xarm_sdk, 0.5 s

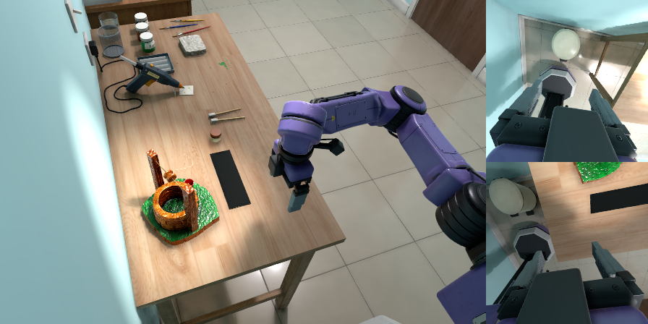R 341 -469 214, 0 0 -100, 0 -100 0, 94. L 499 -54 261, 0 0 -100, 0 -100 0, 94. Camera 616 -86 881, -25 -57 -79, -94 33 5
right.set_servo_cartesian([341.5, -469.1, 214.0, -179.9, 0.0, 0.0])
right.set_gripper_position(850)
left.set_servo_cartesian([499.2, -54.1, 260.6, 180.0, -0.1, 0.0])
left.set_gripper_position(850)

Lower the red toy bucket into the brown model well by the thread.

right.set_servo_cartesian([341.4, -469.4, 153.3, -179.9, 0.0, 0.0])
left.set_servo_cartesian([498.9, -54.1, 200.6, 180.0, -0.1, 0.0])
